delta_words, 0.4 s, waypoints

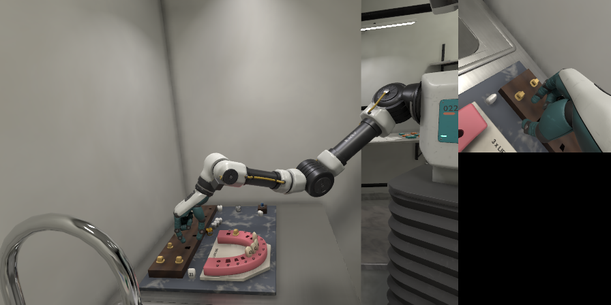R -149 388 740, 1 100 -5, -98 0 -19, 17, tips 15 24 124, 15 70 126, 7 44 74, -10 40 66, -21 39 59. Base. Camera 486, -2 19 98, 100 9 0

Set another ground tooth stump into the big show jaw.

R left 35 down 10 near 21 tipaway 3 cw 17 open 1t500500500i500500500m500500500r500500500l501500500 B500500500
